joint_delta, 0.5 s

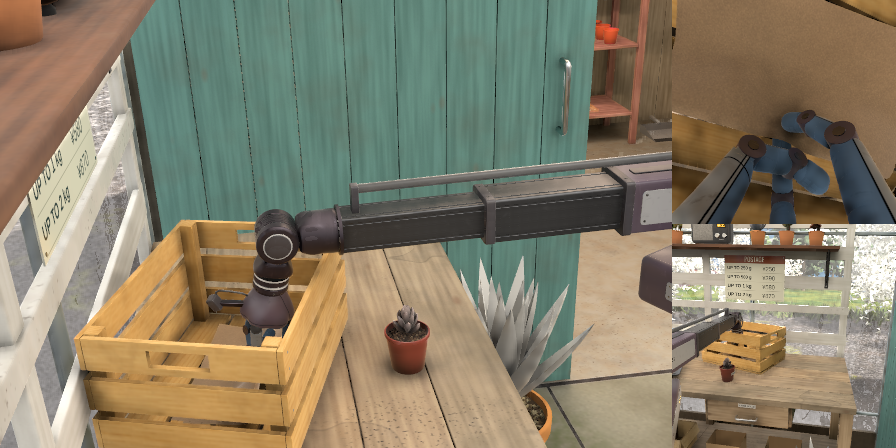R joints -65 209 216 -4 -79 119, 448 821 58, 14 15 -98, 59 -80 -4, 14, tips 0 28 100, 9 1 145, -8 2 145. Torso joints 619. Camera -646 1299 844, 78 -46 -41, -53 -84 -6

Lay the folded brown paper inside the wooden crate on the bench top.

R500500500500500500514t500500500i509509500m490508500
